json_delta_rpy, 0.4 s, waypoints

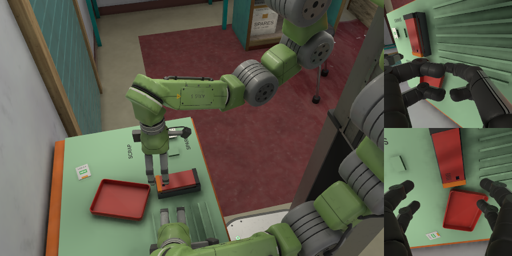R 440 -80 949, -1 -1 -100, 13 99 -1, 97, tips 18 -58 147, 18 55 147, -18 55 147, -18 -55 147. L 426 112 926, -6 -64 -77, 6 76 -64, 0, tips 0 1 147, 18 -11 108, -18 -11 109, -18 11 109. Base. Camera 434 463 1664, -11 -67 -73, -98 18 -2

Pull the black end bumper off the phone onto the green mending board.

{"right": {"position": {"x": 101.0, "y": 11.0, "z": -0.4}, "rotation": {"roll": 0.1, "pitch": -0.7, "yaw": -7.0}, "grip": 0.56, "thumb": {"thumb_x": 0.0, "thumb_y": 11.2, "thumb_z": 0.0}, "index": {"index_x": 0.0, "index_y": -17.6, "index_z": 0.0}, "middle": {"middle_x": 0.0, "middle_y": -17.6, "middle_z": 0.0}, "ring": {"ring_x": 0.0, "ring_y": 17.6, "ring_z": 0.0}}, "left": {"position": {"x": -0.3, "y": -0.1, "z": -0.1}, "thumb": {"thumb_x": 0.1, "thumb_y": -0.1, "thumb_z": 0.0}, "index": {"index_x": 0.0, "index_y": 0.1, "index_z": -0.2}, "middle": {"middle_x": 0.0, "middle_y": -0.1, "middle_z": -0.1}, "ring": {"ring_x": 0.0, "ring_y": 0.1, "ring_z": -0.1}}, "base": {"forward": 0.1, "left": 0.0, "turn_left": 0.0}}
